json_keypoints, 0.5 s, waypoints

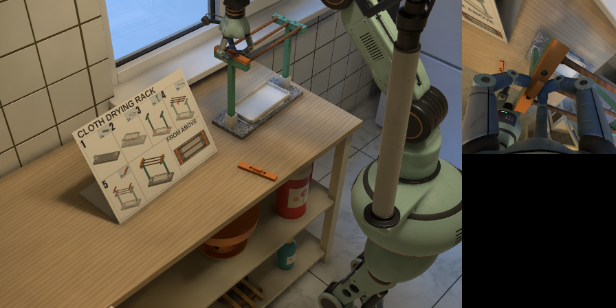R 593 45 290, 4 -1 -100, 3 -100 1, 14, tips 0 -22 131, 7 10 129, -5 10 129. Base. Camera -475 1180 1289, 51 -54 -67, -72 -69 0
{"arm": {"points": [587.7, 46.8, 409.5, 592.3, 62.5, 289.4, 593.2, 28.3, 289.8], "thumb": [0.0, -21.7, 130.7], "index": [7.3, 10.0, 128.7], "middle": [-5.3, 10.0, 129.2]}, "base": [0.0, 0.0, 0.000]}

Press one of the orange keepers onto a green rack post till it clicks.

{"arm": {"points": [587.8, 46.5, 408.0, 592.4, 68.3, 287.8, 593.6, 22.0, 288.4], "thumb": [0.0, -29.9, 132.0], "index": [17.2, 14.2, 129.9], "middle": [-16.3, 14.7, 130.5]}}
